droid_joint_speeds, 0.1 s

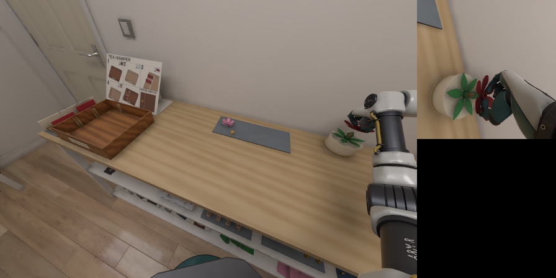R joints 55 59 62 35 -72 -35, 506 -756 138, -3 -50 -87, 100 -5 -1, 8, tips 17 30 107, 18 62 108, 6 45 65, -10 42 58, -22 41 53. Torso joints 210. Base. Camera 160 -22 506, 70 -14 -70, -17 -98 2

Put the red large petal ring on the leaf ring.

[-0.01, -0.01, 0.00, 0.00, 0.02, 0.00, 1.00, 0.000, 0.000, 0.000, 0.001, 0.010, 0.003, 0.000, 0.000, 0.000, 0.000, 0.000, 0.000, 0.000, 0.000, 0.000, 0.000, 0.000, 0.000, 0.00]
